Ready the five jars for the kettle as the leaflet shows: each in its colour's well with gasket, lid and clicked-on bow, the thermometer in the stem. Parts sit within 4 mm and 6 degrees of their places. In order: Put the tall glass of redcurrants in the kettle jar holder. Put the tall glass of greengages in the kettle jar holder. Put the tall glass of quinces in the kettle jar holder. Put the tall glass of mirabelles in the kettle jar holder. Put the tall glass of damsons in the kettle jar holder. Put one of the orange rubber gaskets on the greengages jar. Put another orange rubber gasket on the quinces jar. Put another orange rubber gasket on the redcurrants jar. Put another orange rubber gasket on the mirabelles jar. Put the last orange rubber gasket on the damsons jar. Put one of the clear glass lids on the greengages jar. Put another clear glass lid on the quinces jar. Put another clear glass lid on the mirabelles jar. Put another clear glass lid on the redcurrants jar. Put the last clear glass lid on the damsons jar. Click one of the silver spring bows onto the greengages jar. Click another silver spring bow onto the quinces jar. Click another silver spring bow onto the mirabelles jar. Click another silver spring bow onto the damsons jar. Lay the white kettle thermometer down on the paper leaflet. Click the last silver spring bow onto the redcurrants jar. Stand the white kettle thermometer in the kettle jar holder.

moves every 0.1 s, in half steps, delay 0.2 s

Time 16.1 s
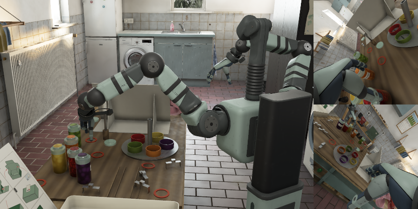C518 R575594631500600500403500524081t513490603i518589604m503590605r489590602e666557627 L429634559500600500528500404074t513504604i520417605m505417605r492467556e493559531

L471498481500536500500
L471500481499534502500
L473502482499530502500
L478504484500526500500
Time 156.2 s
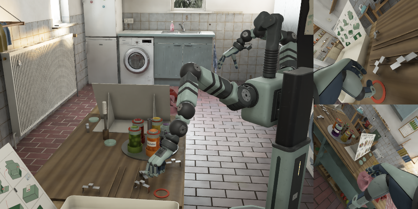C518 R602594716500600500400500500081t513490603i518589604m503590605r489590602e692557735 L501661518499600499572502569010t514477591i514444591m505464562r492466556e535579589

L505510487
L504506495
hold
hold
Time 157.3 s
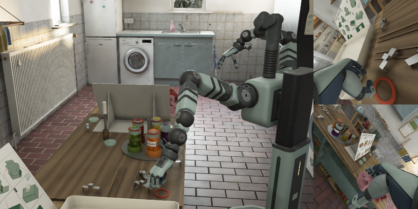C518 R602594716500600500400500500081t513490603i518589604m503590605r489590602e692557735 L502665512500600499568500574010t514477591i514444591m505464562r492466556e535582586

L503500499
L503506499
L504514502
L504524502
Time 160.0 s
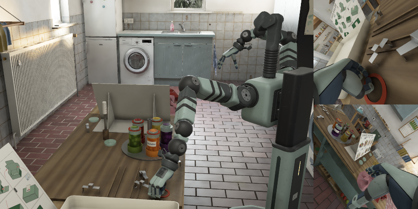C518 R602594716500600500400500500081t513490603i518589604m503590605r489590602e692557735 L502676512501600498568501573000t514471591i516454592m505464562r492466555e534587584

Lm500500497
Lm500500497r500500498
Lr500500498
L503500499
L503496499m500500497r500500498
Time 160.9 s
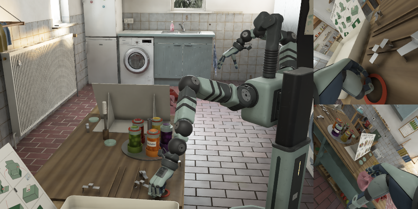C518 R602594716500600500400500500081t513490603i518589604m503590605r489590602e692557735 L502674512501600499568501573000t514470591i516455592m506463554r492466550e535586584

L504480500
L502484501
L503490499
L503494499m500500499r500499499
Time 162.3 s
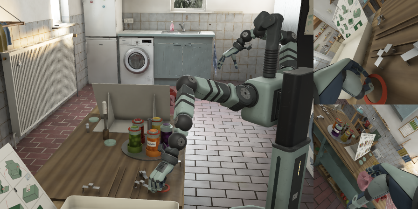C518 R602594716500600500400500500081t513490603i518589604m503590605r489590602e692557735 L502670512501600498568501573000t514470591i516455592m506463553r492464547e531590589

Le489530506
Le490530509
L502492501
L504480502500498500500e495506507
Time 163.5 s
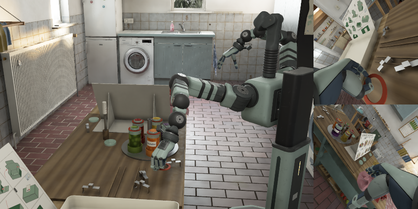C518 R602594716500600500400500500081t513490603i518589604m503590605r489590602e692557735 L503650528498600498555503583000t514470591i516455592m506463553r492464547e525588615

L513454594497480501500e517502615
L514458595497478501500
L516462598499478502500
L515464599499478502500
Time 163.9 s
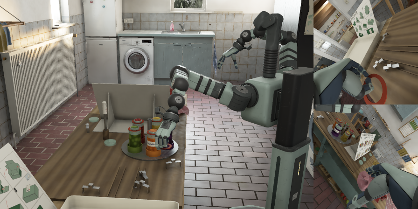C518 R602594716500600500400500500081t513490603i518589604m503590605r489590602e692557734 L506639548497600495541506591000t514470591i516455592m506463553r492464547e529587640

L515466599498478499500
L515468599498478499500e557520593
L514472601497478501500e561526586
L514476601497478501500
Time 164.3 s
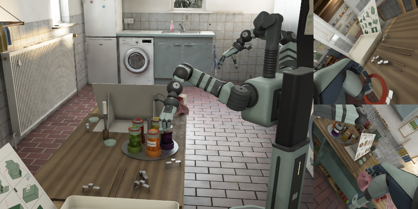C518 R602594716500600500400500500081t513490603i518589604m503590605r489590602e692557734 L508632571496600493525508596000t514470591i516455592m506463553r492464547e540590663

L514484601497478501500
L516496602497478501500e565530557
L513514592497480501500e556532543
L509536571498482499500e544528534
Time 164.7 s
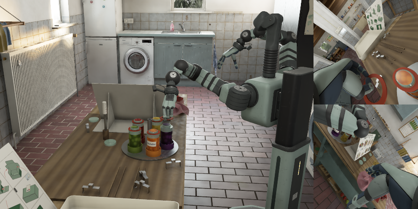C518 R602594716500600500400500500081t513490603i518589604m503590605r489590602e692557734 L511628594495599490509510599000t514470591i516455592m506463553r492464547e556595679

L505544545500488500500e526526520
L502542522500494500500
L501532507
L500520500
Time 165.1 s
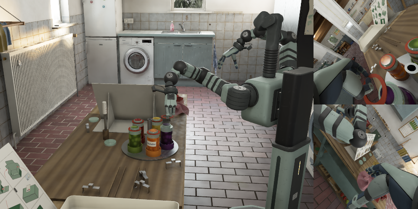C518 R603594717500600500400500500081t513490603i518589604m503590605r489590602e692557734 L513635608496599488497512599000t514470591i516455592m506463553r492464547e563601684

L501510498
hold
hold
hold
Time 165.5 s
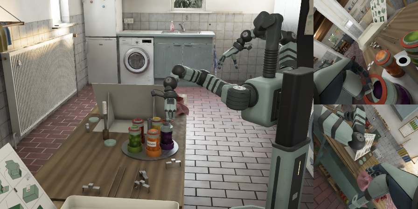C518 R603594716500600500400500500081t513490603i518589604m503590605r489590602e692557734 L513639608496599488497512599000t514470591i516455592m506463553r492464547e563603684

hold
hold
L500498496
hold
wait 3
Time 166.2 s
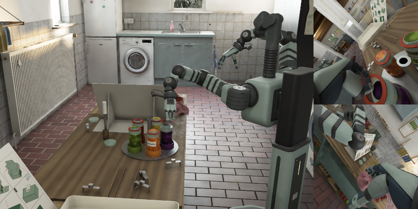C518 R603594716500600500400500500081t513490603i518589604m503590605r489590602e692557734 L512639608496599488497511599000t514470591i516455592m506463553r492464547e562603684

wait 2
L500506500501498503500
L500512500
L500514500499500502500
L500516500
L500514500
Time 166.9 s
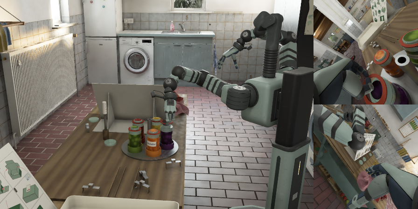C518 R603594716500600500400500500081t513490603i518589604m503590605r489590602e692557734 L512641608495599488496511599000t514470591i516455592m506463553r492464547e563604684

L501508498
L502504496
L502502494
hold
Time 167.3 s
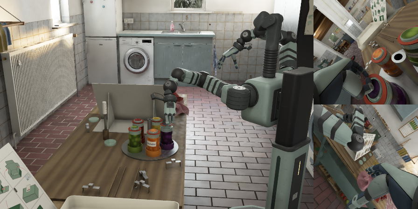C518 R603594716500600500400500500081t513490603i518589604m503590605r489590602e692557734 L512644608495599488496512599000t514470591i516455592m506463553r492464547e563605684

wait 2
Lt501497498i501503498
Lt500501500i500501500
Li500499500
Lt500501500
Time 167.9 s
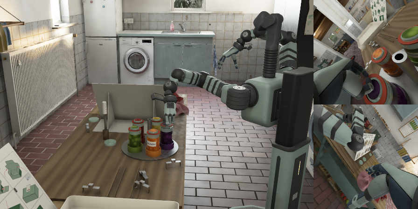C518 R603594716500600500400500500081t513490603i518589604m503590605r489590602e692557734 L512644608495599488496512599000t515470591i516455592m506463553r492464547e563605684

Lt500501500i500498500
Lt500502500i500498500
Lt500505500i499494500
Lt500507500i499491500m500501505r500501504
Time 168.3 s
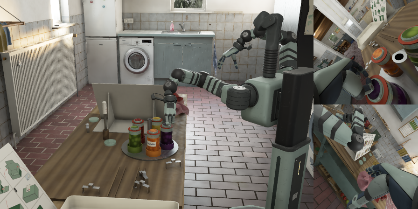C518 R603594716500600500400500500081t513490603i518589604m503590605r489590602e692557734 L512644608495599488496512599001t515472591i516453592m506463553r492464547e563605684

hold
Lt499505500m500500505r500501504
Lm500500505r500501504
Lm500500505r500501504
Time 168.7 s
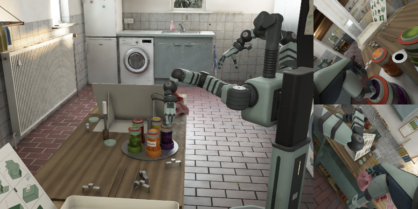C518 R603594716500600500400500500081t513490603i518589604m503590605r489590602e692557734 L512644608495599488496512599011t514478590i515445592m506464557r492465551e563605684

L501496498t500502500r500501504
L501488498
L501478498t501499500
L503466499t501497500
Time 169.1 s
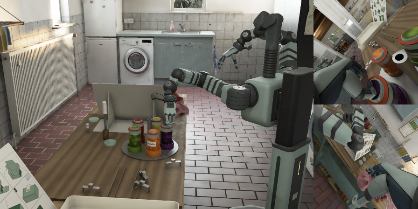C518 R602594716500600500400500500081t513490603i518589604m503590605r489590602e692557734 L512643608495599488496512599014t514480590i515444592m506464562r492466555e563604684

L503466499t500497500
L501472498e498490499
L501484498e497500501
L501494498
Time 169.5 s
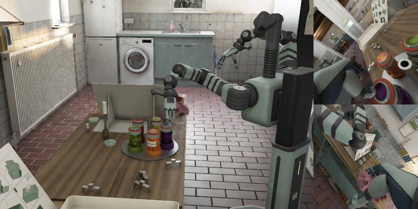C518 R603594716500600500400500500081t513490603i518589604m503590605r489590602e692557734 L512636608495599488496511599011t514478590i515444592m506464562r492466556e563601684

hold
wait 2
Lt500502503i499496505m499500504
Lt500511511i500486512m499496519
Lt501523514i502475513m499476537
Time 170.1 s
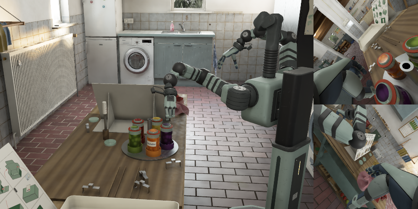C518 R603594716500600500400500500081t513490603i518589604m503590605r489590602e692557734 L512635608495599488496511599012t514478591i514443593m505464563r492466556e562601684

Lt500527510i505473507m500456537
Lt499522503m499455524
Lt498512499i504492498m502467507
Lt498506498m501484500
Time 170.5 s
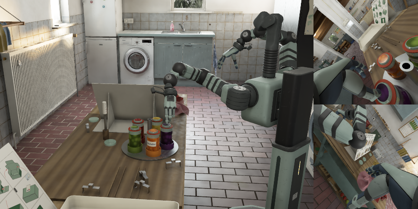C518 R603594716500600500400500500081t513490603i518589604m503590605r489590602e692557734 L512635608495599488496511599072t514505605i518413605m504427605r492466556e562601684

Lt499503499
hold
Lm500499500
hold
hold
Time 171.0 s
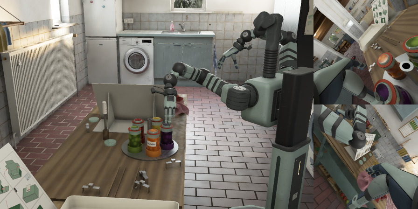C518 R603594716500600500400500500081t513490603i518589604m503590605r489590602e692557734 L512635608495599488496512599081t513511603i520415605m505411605r492466556e562601684

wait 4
L501486498499504502500t500493501i500501500m500504500
L497472497500508500500i500503500m500506500
L488460493502514501500t500494501i500502500
L477452488502520501500i501499499m500504500
L462456488503528499500i501497498
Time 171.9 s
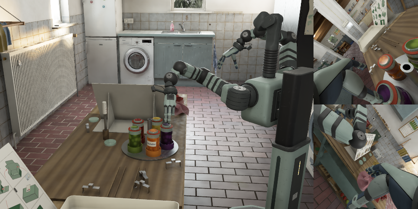C518 R603594717500600500400500500081t513490603i518589604m503590605r489590602e692557734 L511631608494599489500511599075t513505604i519419607m505415605r492466556e562598683

L449464487503534499500i501497498m500502500
L442476489503536499500t500496501i500494499
L439484490503538499500t500490501i500497499m500504500r500500498e466484473
L438492493501538498500t500501500i500496498m501500500r499500500
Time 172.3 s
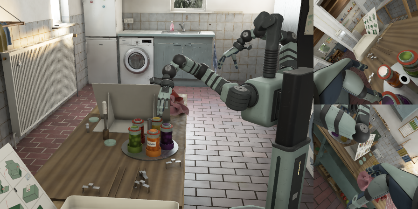C518 R603594716500600500400500500081t513490603i518589604m503590605r489590602e692557734 L502623605493599492522510597072t513503604i520421607m505418605r492466556e557591678

L438496498501536498500t500503499i500501499m500499500r499500500
L438500504503536499500r500500501
L437502506503536499500
L438506509503536499500t500501500
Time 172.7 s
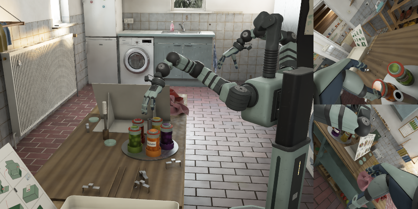C518 R602594716500600500400500500081t513490603i518589604m503590605r489590602e692557734 L487621605493600495549508587071t513502605i520418605m505418605r491466555e550587672

L439508511503538499500
L439512516501538498500
L440514518501536498500e473502471
L441516523501536498500e470506468
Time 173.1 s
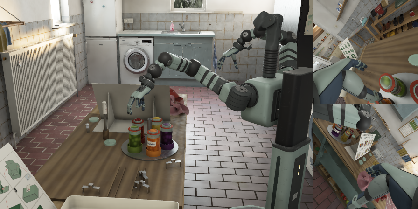C518 R602594716500600500400500500081t513490603i518589604m503590605r489590602e692557734 L473623607494600498572506570072t513503604i520418605m505418605r492466555e544585665

L442522525501536498500
L442526530501536498500
L443530533500536500500
L445540538500536500500
